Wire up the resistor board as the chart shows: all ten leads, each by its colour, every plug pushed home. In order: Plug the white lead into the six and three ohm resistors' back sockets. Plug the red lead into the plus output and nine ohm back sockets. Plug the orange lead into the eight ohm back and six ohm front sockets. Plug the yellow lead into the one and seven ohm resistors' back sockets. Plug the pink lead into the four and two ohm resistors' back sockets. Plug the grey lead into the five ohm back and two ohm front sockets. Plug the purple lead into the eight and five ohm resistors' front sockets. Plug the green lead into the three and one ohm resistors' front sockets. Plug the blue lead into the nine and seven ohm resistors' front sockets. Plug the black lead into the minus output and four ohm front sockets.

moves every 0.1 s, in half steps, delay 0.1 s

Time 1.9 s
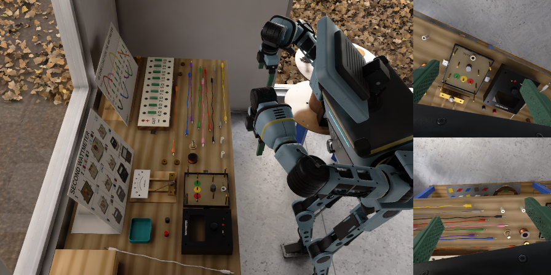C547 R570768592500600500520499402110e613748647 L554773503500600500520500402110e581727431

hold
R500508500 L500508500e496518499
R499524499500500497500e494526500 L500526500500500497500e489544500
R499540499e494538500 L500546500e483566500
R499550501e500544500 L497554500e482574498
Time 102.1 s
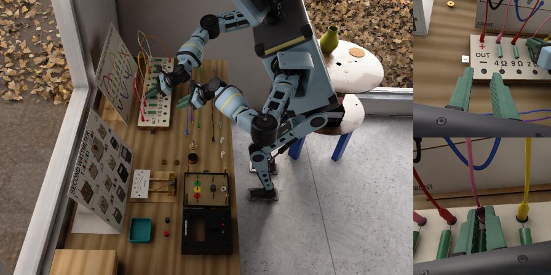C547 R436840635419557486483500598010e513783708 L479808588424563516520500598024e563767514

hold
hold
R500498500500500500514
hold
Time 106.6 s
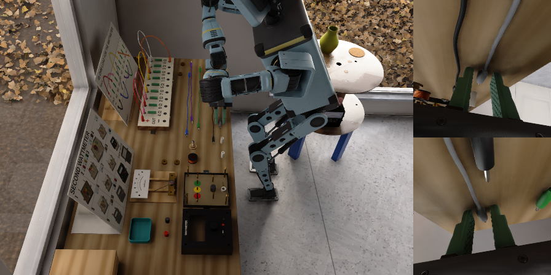C547 R523850707497578563400500494016e512760733 L529850600503578437600500505024e514768569

L497502500
R500494500 L497498500
R500466500 L497468500
R497432497497502503500 L497432500503498503500
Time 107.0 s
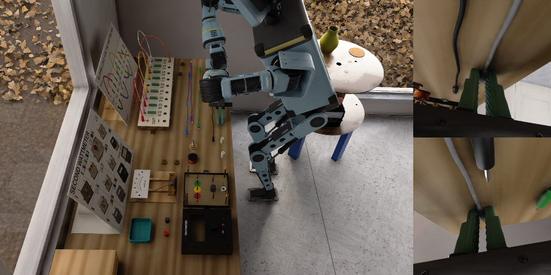C547 R523849707496578563400500494010e512760733 L529850600503578437600500505010e514768569

R478408485488510511500 L480406505513490510500
R455406471478520518500e522428537 L462402509522482517500e525420448
R433428456466530525500e525442540 L440422513532474528500e531436437
R418458446458534532500 L428452517538468533500e537464434
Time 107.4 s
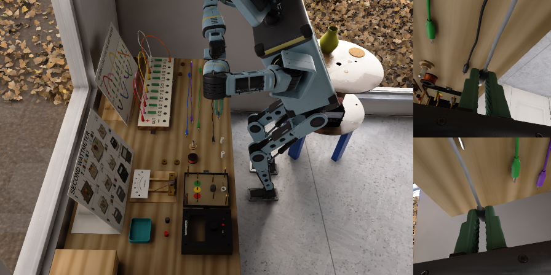C547 R518832703495583556400492502010e516747739 L525832602501583445599507512010e518755561

R409476443455538534500 L419472517542464538500
R406482443454538536500 L416478517543466539500
R406490443454538536500 L416482517542466538500
R404494443453538537500 L415484518543466539500
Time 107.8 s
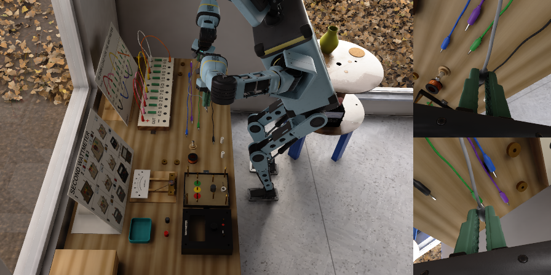C547 R500825692485594530409474534010e519744746 L508824605488595470589523540010e525750548

R404496443453538537500 L413488517543466539500
R404498443454538536500e494526500 L413490514543466539500e522518468
R401502443454538536500e490530493 L412488515543464539500
R401502446454536536500e488538487 L413490514542466538500e509512486
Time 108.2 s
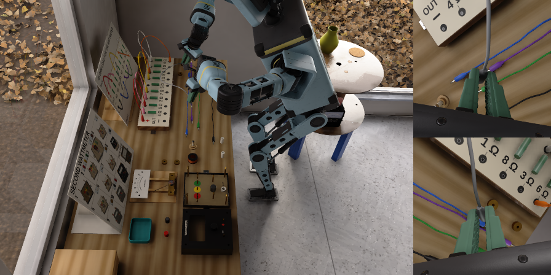C547 R479824680464593506432470567010e518749748 L490821609466594495567528569010e531754539

R399506447454536536500 L411494514542466538500
R395512446454538536500e493534490 L409494512543466539500e504554487
R389520448454538536500e482572459 L406496509543466539500e500564494
R389530448458536535500e484592452 L408502508540468536500e494558506
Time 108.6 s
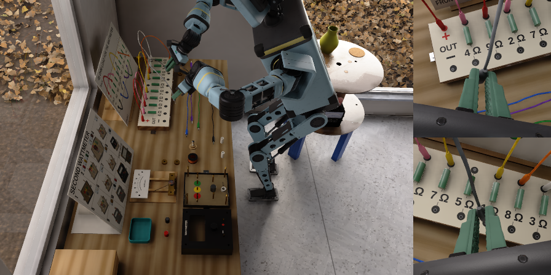C547 R457825669440580490461483591010e515758743 L471819612441580511539517590010e533760536

R410542464470526526500e490582452 L428510508531476526500e490546513
R437538480481514518500e495554463 L453512506518486516500
R469524491491506508500 L479508504508494509500
R493512496 L494504503
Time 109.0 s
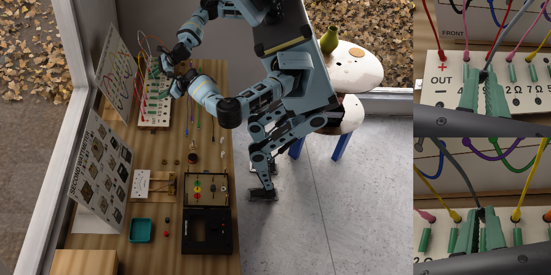C547 R437832662424564487482499598010e513773734 L455820614425564515520501598010e531770537

hold
hold
R500502500
hold
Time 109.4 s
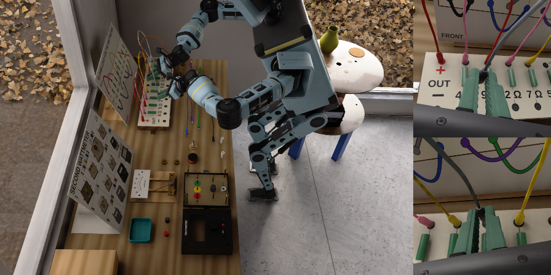C547 R436833661423563487483500599010e513774733 L454820614424563516520500598010e531771538

hold
R499510499 L500500500
R497518500
R497522500
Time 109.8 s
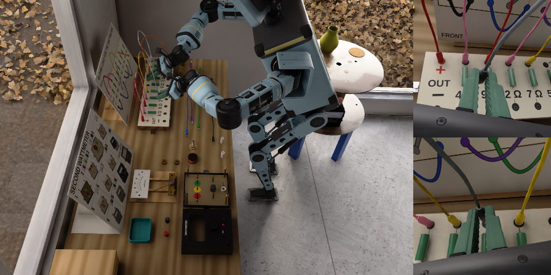C547 R436834661423563487483500598010e513775733 L454820614424563516520500598010e531771538

R497520500
R500522500
R500522500
R500526500
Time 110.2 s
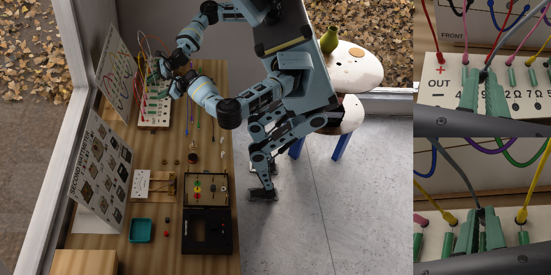C547 R436838661423562487483500598010e513778732 L454820614424563516520500598010e531771538

R500526500
R500534500
R500534500
R499534501
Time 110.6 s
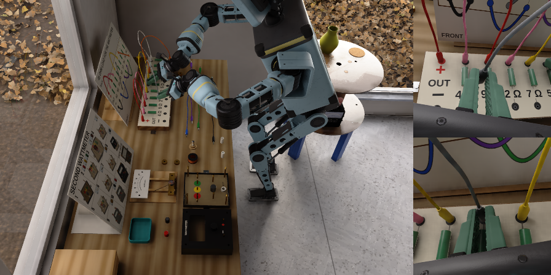C547 R436841661422561487483500598010e513780732 L455820614424563516520500598010e531771538

hold
R500528500
R500520500
R500510500e499490496
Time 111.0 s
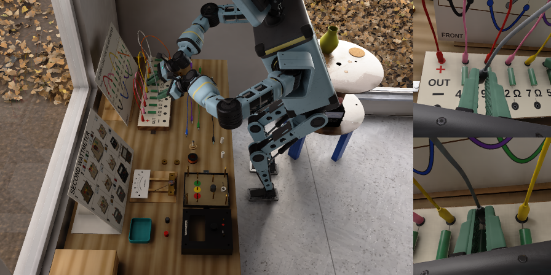C547 R436841661421560486483500599010e513781732 L455820614424563516520500598010e531771538

R500502500
R500500500
hold
hold
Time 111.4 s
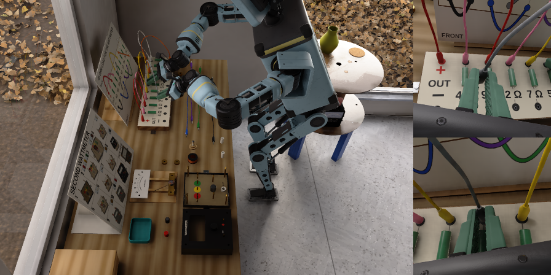C547 R436841661423562487483500598010e513779732 L454820614424563515520500598010e531771538

hold
R500500500499500499514
hold
hold
hold
